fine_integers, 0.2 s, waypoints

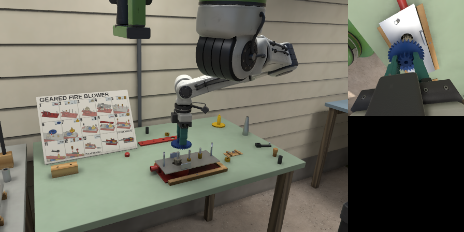R 700 -117 154, 0 0 -100, 96 -27 0, 33. Base. Camera -158 402 609, 82 -46 -33, -48 -88 4
70032,-11730,15361,-25027,-18924,46,3335,0,0,0

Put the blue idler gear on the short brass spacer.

70641,-15593,14928,-25108,-18814,47,2156,-5,2,-1
